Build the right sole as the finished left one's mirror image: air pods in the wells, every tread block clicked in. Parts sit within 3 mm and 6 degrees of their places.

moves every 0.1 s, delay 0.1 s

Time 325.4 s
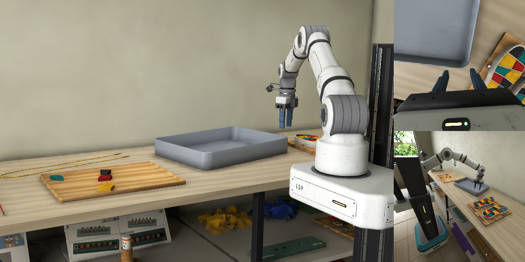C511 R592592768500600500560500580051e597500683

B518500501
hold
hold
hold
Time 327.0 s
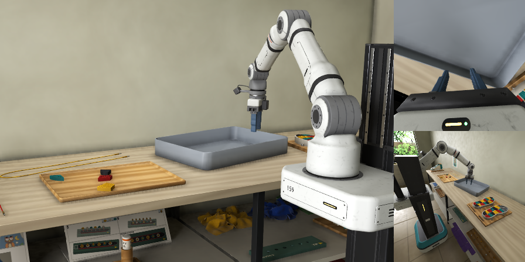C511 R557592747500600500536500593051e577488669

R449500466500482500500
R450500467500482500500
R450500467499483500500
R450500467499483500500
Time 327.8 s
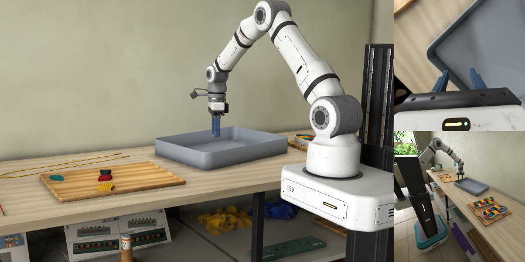C511 R516592720500600500486500599051e558482655

R450500467500482500500
R450500467499482500500
R450499467499483500500
R450500467500483500500
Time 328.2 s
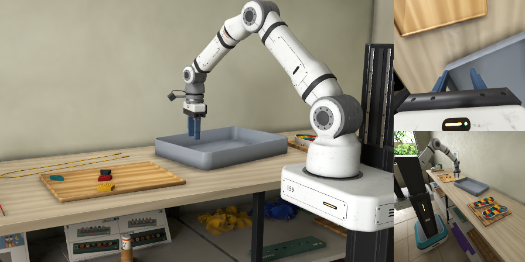C511 R495592707501600500461500592051e547483648

R450500467500482501500
R450500467500482501500
R450500467500482501500
R450500466500482500500
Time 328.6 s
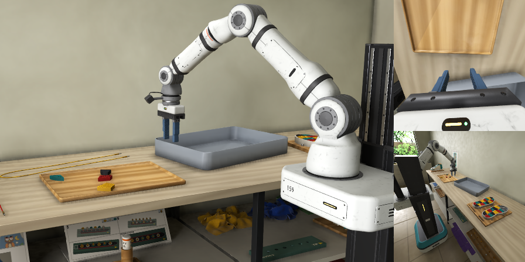C511 R474592694500600500439500579051e537486642

R450500467500482500500
R450500467500483500500
R450500467499483501500
R450501467499482501500
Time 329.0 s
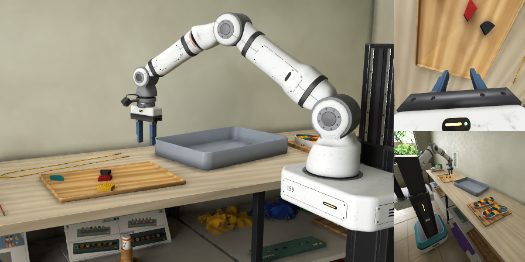C511 R453592680501600500421500561051e526493636

R451504468500482500500
R452510468500482500500
R454517470500482501500
R464524476500483501500
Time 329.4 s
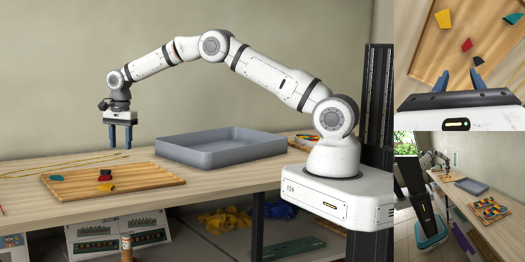C511 R431596666501600500407501536051e512509629

R475527484500484501500
R487525492500486501500
R494520496500490501500
R498514499500494500500
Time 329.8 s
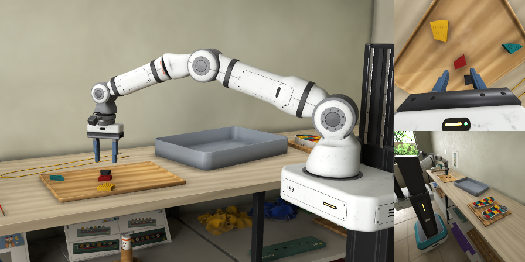C511 R424605661500600500402500518051e507519627

R499508500500497500500
R500504500
hold
hold
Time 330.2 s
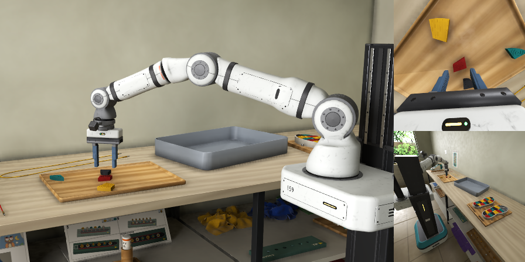C511 R424608661500600500401500514051e506522628

hold
R500508501
R499515501
R499519501
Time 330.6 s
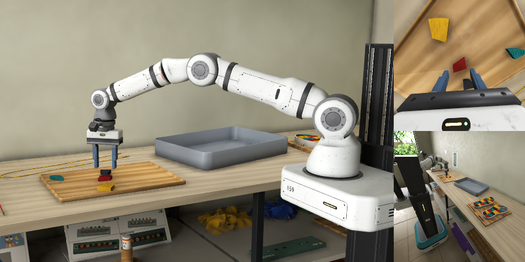C511 R424610661500600500401500514051e506522628

R499517500
R500513500
R500508500
hold
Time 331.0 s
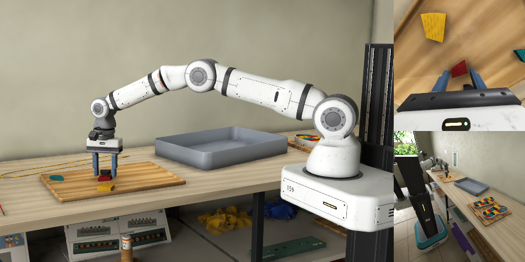C511 R423617661500600500401500514051e504527628

hold
hold
R500500500500501500485
hold
R500500500500500500500
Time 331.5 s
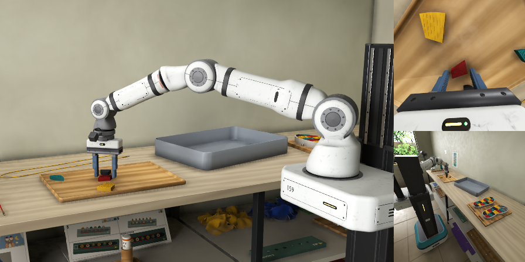C511 R423617661500600500401500515044e504527628

hold
R500500500500500500494
hold
hold
R500500500500500500506
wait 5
R501488501
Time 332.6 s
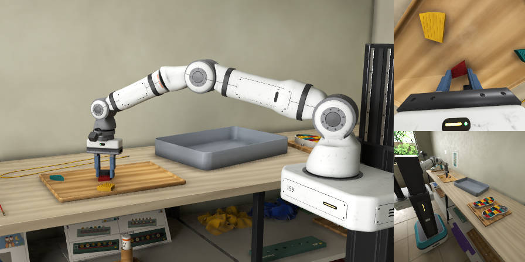C511 R423617661500600500401500515038e504527628

R502475501500501500500
R506461504500505500500
R512455508500510500500
R521456515500515500500
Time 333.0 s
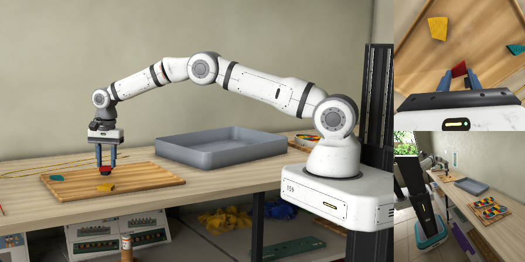C511 R425606662500600500402500519038e506521628

R529463521500518500500
R536476527500520500500
R537486527500519499500
R526494518500512499500
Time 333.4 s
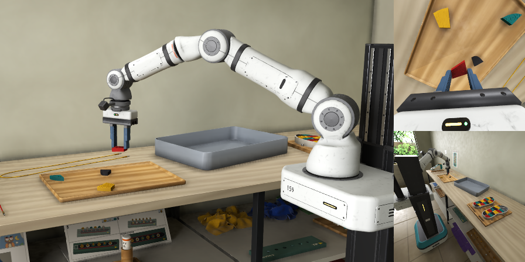C511 R439593673500600500412500547038e517502632

hold
R500501500500501500500
hold
hold
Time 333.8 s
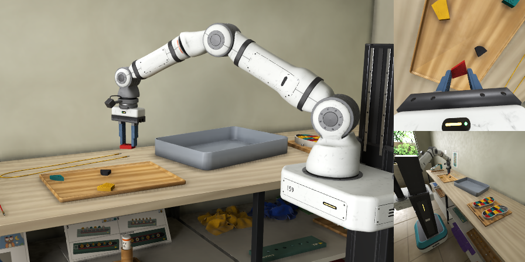C511 R441592674500600500414500551038e518500633

hold
B495500500
B487500500
B478500500
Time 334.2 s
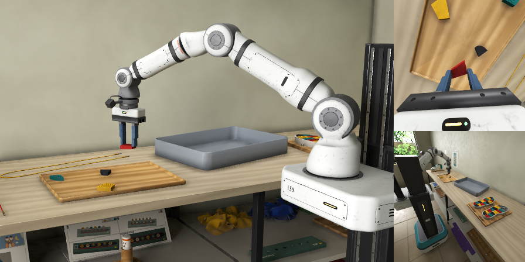C511 R443592675500600500414500551038e520501634

B470500500
R501499500 B462500500
B455500500
B448500500
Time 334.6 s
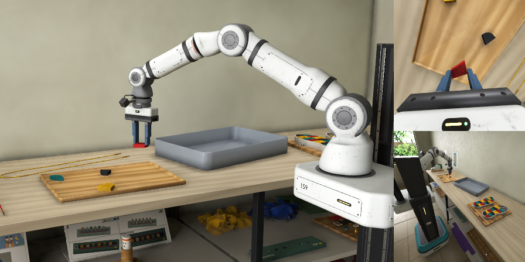C511 R454592681500600500414500551038e529500639

B444500500
B441500500
B440500500
B440500500
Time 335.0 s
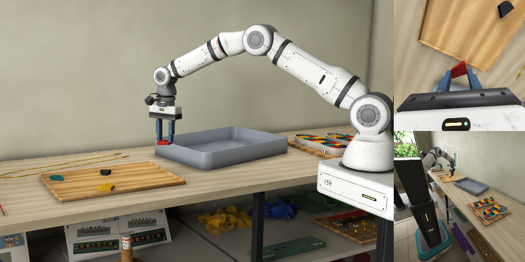C511 R477592694500600500414500551038e554500652

B442500500
B446500501
B451500501
B457500501
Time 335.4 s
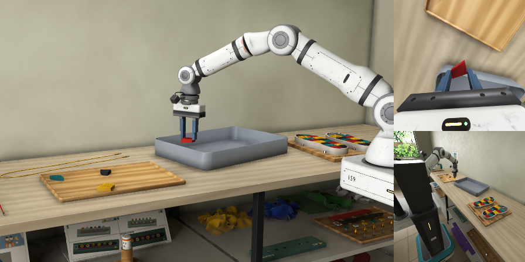C511 R495592704500600500414500551038e570500661

B465500501
B474500501
B483500501
hold
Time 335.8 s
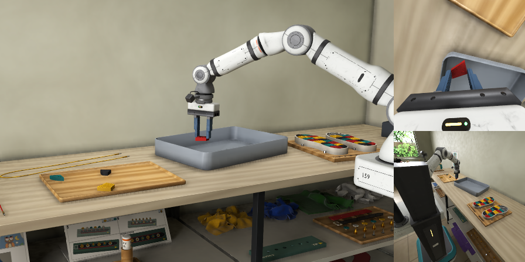C511 R507592710500600500414500551038e584500669

hold
hold
hold
hold
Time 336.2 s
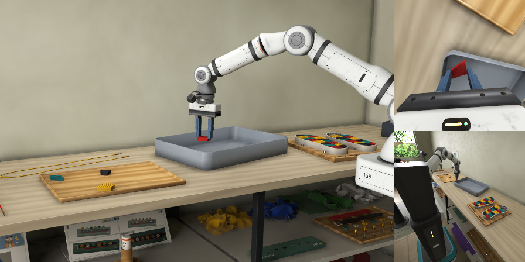C511 R507592710500600500414500551038e584500669

hold
R507500505500501500500 B500500500
R516500511500502500500
R528499520500506500500
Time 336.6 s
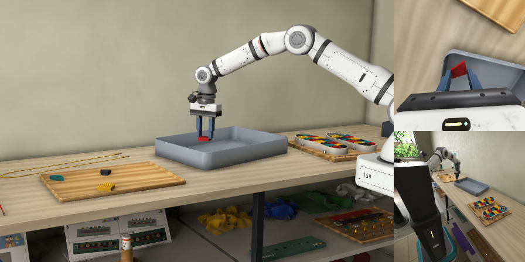C511 R509592712500600500414500551038e585500669

R535499526500510500500
R540500529500515499500
R541500530500518499500
R540500529500519500500
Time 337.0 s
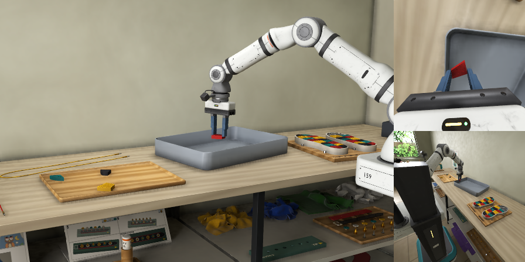C511 R524592722500600500424500565038e592494673

R540499529500519500500
R538499527500520500500
R536500526500520500500
R537500526500519499500
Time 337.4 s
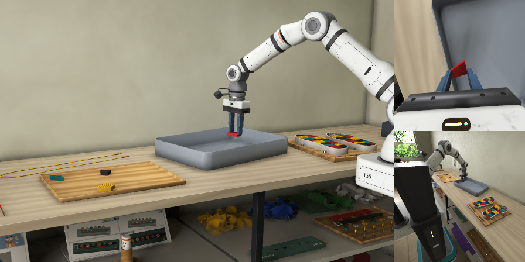C511 R541592734500600500448500585038e602488680

R539500528500519499500
R540499530500520500500
R540499530500520500500
R540500529500519500500
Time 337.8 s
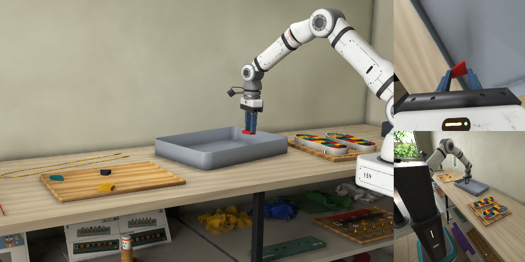C511 R558592746500600500473500596038e610485685

R540500529500519500500
R540500529500520500500
R541500529500520499500
R540500529500519499500
